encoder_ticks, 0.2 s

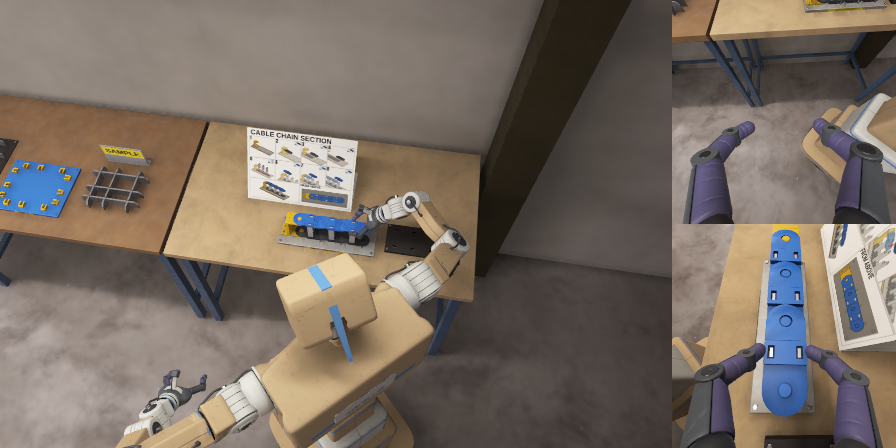R joints 17 49 -10 79 -64 -8 123, 450 -379 118, 48 45 -75, 70 -72 1, 44, tips 0 -29 145, 0 32 146. L joints 4 104 -60 128 4 4 149, 280 362 190, 48 -50 -72, -72 -70 0, 68, tips 0 43 146, 0 -42 147. Torso joints 667. Base. Camera -351 228 1895, 41 -27 -87, -57 -82 -1
2244,2611,1929,2946,1321,1960,3453,44,0,-29,145,0,32,146,2089,3229,1368,3501,2093,2089,3749,68,0,43,146,0,-42,147,667,0,0,2048

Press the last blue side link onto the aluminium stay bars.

2245,2609,1928,2947,1320,1957,3455,49,0,-33,145,0,35,146,2089,3230,1366,3501,2096,2091,3748,69,0,43,146,0,-43,146,667,0,0,2048
